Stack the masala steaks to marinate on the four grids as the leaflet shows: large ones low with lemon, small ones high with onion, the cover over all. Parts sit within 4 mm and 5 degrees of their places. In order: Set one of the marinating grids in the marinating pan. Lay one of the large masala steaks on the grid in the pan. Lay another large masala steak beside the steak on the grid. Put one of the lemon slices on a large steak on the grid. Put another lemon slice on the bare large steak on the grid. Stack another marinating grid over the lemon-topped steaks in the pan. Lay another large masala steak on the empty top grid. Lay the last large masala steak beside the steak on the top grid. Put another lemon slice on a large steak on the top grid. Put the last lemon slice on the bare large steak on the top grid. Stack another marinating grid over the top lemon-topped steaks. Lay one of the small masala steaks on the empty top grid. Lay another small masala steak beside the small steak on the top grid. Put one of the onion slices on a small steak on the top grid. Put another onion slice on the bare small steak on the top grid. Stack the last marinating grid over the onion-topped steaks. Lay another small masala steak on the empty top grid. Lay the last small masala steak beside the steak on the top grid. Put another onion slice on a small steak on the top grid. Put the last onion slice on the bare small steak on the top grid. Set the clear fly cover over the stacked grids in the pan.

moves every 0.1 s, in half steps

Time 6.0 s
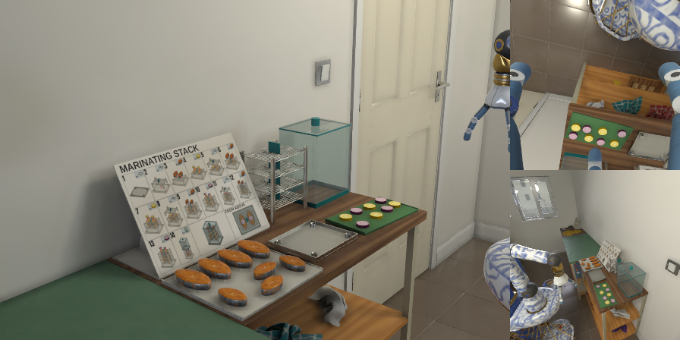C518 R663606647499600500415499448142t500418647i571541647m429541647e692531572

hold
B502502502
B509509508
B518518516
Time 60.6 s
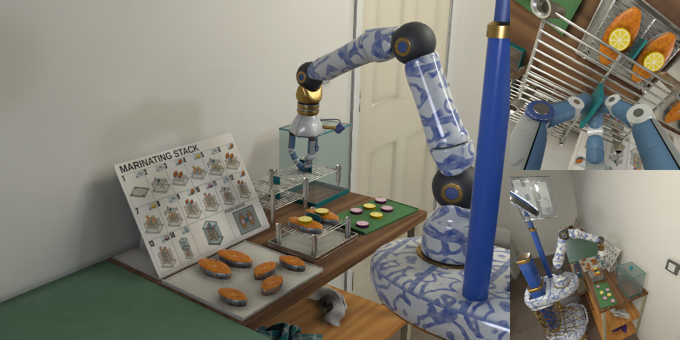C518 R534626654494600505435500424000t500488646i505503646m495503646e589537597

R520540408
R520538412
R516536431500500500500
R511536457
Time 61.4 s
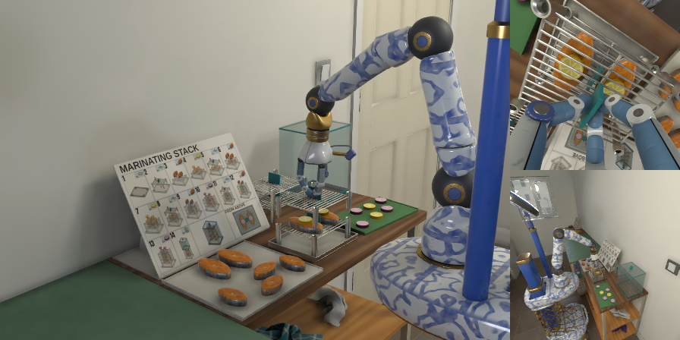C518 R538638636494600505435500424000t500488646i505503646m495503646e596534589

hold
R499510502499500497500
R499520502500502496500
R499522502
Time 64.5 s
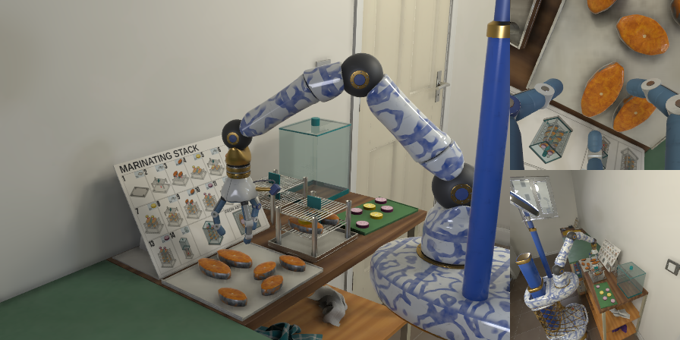C518 R488654605501600500437501423078t500453647i541523647m459523646e557554586

R471546482
R489530495499500502500
hold
hold
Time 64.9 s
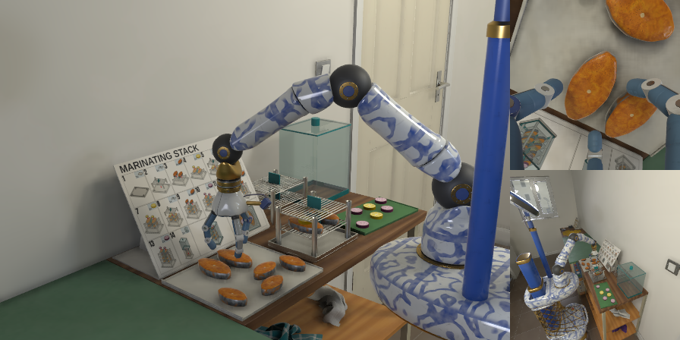C518 R484660603501600500437500422078t500453647i541523647m459523646e552559586

hold
hold
R502516501
R504532500e489512495
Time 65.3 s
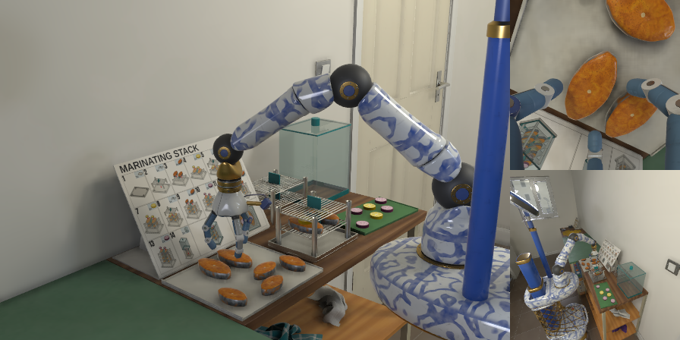C518 R484661603500600500437500422078t500453647i541523647m459523646e552559586

R504538500
R503532499
R500518500
R500506500
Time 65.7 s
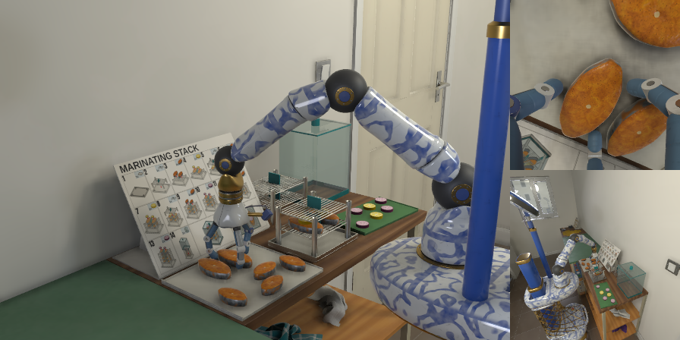C518 R484668603500600500437500422078t500453647i541523647m459523646e550561586

hold
hold
Rt500503500i497499500m502499500
Rt500505500i496498500m504498500
Rt500505500i496498500
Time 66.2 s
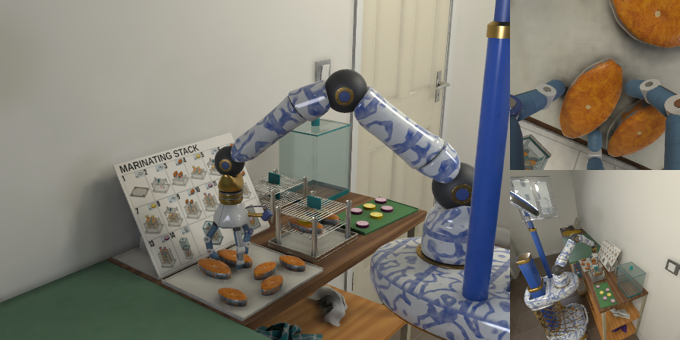C518 R484668603500600500437500422073t500456647i538522647m461522646e550561586

Rt500505500i496497500m504498500
Rt500505500i496497500m504498500
Rt500505500i496497500m504498500
Rt500499500i495498500m504498500
Rt500503499i497499499m502498500
Rt500506498i493496498m506496499
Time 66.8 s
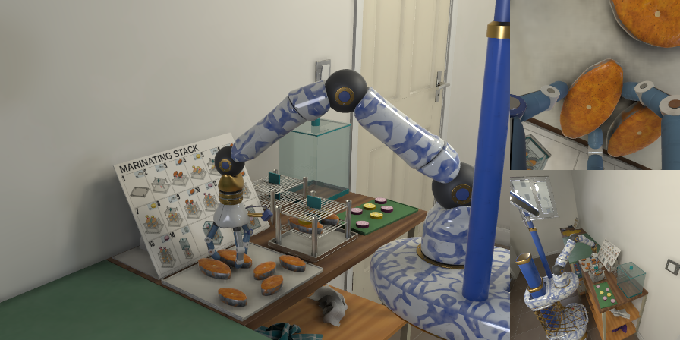C518 R484668603500600500437500422064t500459647i533520646m465520647e550561586

Rt500510498i492494498m508495498
R500496500
R500478500i493494498m508494498
R502456501
R506432505
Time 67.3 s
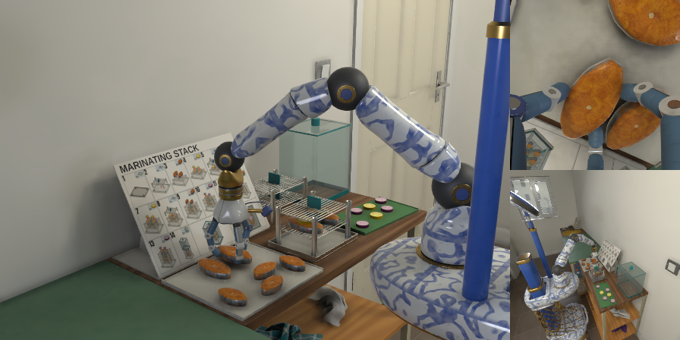C518 R484664603500600500437500422061t500461646i532519646m467520646e552559586

R513416510m506494498
R528410521
R545412532
R561430544501502498500
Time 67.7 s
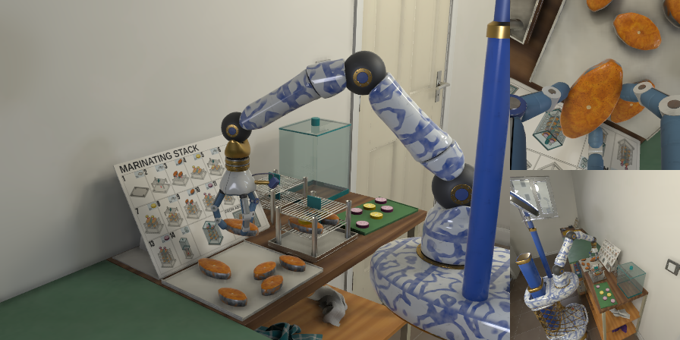C518 R490646607499600500437500422061t500461646i532519646m467520646e562550587

R575448552i494493498m506493498
R582464557498502499500
R585472559
R587476560
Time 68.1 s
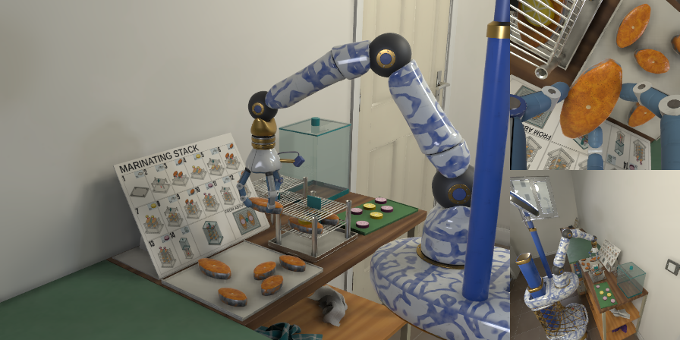C518 R507637618499600499436499423060t500460647i532518646m467519646e576541589

R587478560
R586478561501502498500
R585478559i495494499m505494499
R585478559
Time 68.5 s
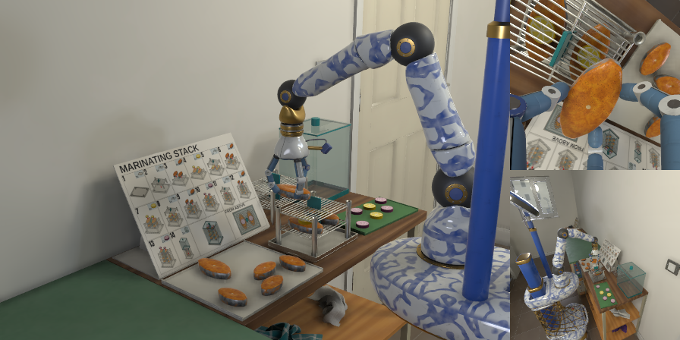C518 R525632631499600500435499424060t500460647i532518646m467519646e588536591

R589478560
R588484562499502497500
R582494557
R545528532
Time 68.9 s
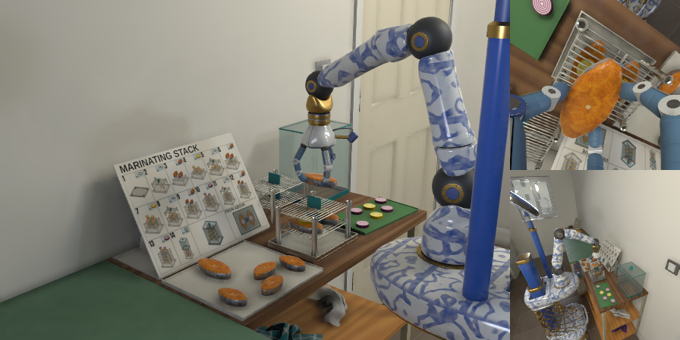C518 R544629643499600499435499424061t500460647i532518646m467519646e597534591

R508558506
R492562494m504493498e465510508
R492550494
R497526497
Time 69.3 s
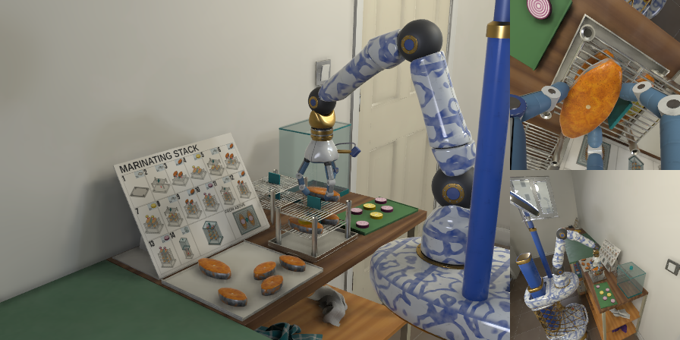C518 R544641644500600499435499424061t500460647i532518646m467519646e591536594

R499508497
hold
hold
R500504500
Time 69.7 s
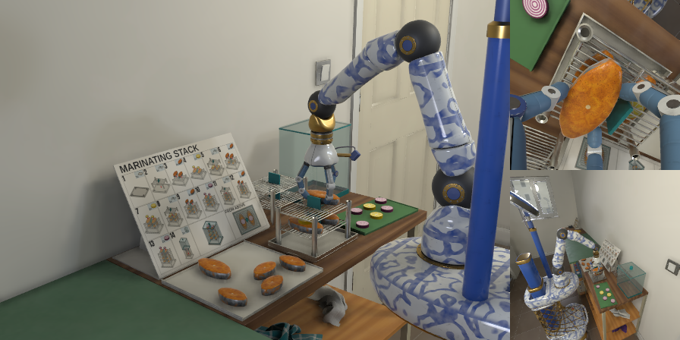C518 R544642643500600499435499424061t500460647i532518646m467519646e591536594

R501508498i496494498
R501510498
R501508498
R501504498
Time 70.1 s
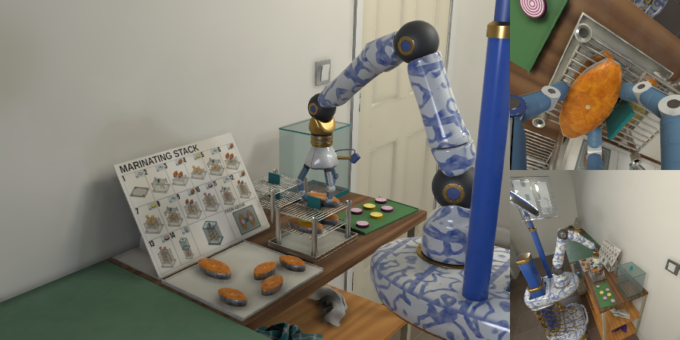C518 R544644643500600499435499424060t500460647i532518646m467518646e590536594

hold
R500500500
hold
Rt500507499i498495499m503495499
Rt500502500i499498500m501498500
Rt500499500i501500500m499500500
Rt500499500i501501500m499501500
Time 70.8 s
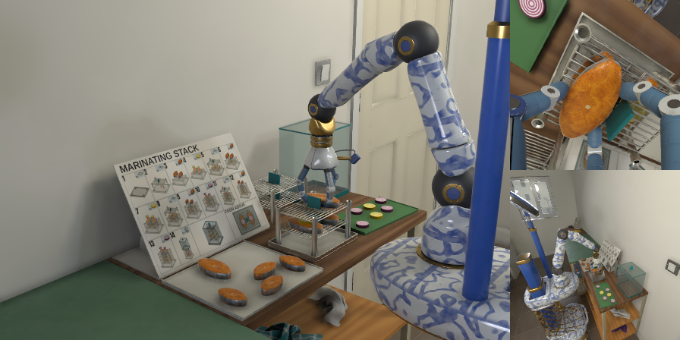C518 R544645643500600500435500424062t500459647i533518646m467519646e590536594

Rt500498500i502501500m498501500
Rt500498500i502501500m498501500
Rt500495500i506503500m494503500
Rt500495500i506504500m494503500
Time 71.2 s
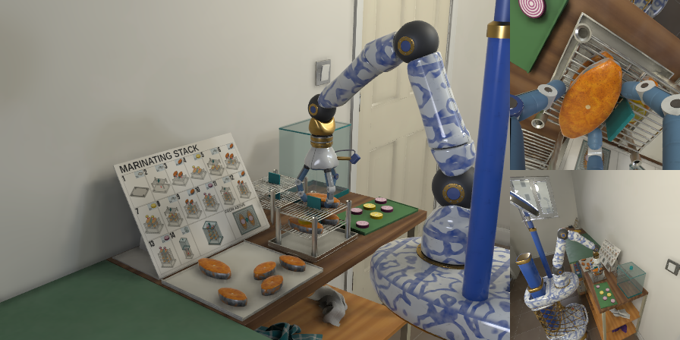C518 R544645643500600499435500424071t500455647i536521646m463521646e590536594

Rt500497499
Ri503502500
R500496500
R500476500
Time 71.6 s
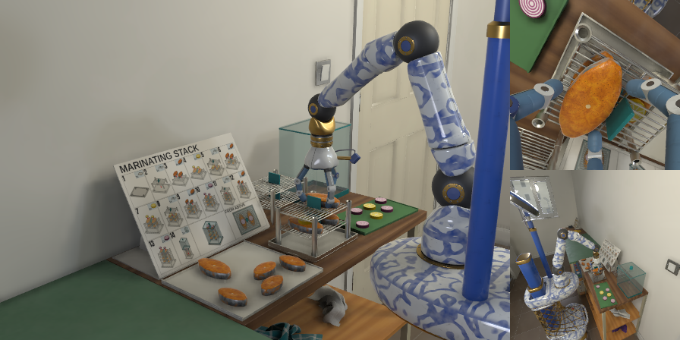C518 R544644643500600499435500424077t500453646i540523646m460523646e590536594

R495452496500504500500
R479436484500516500500
R457436469501528498500
R436468453501534498500
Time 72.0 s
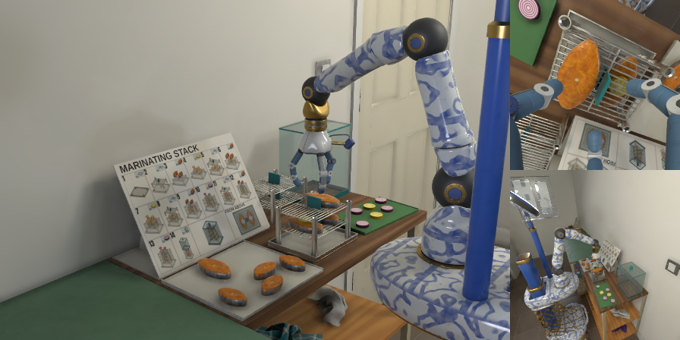C518 R538631638500600500425500434077t500453646i540523646m460523646e594535591

R423500443500536500500
R418524438500536500500
R418534438500536500500
R419538441501536503500
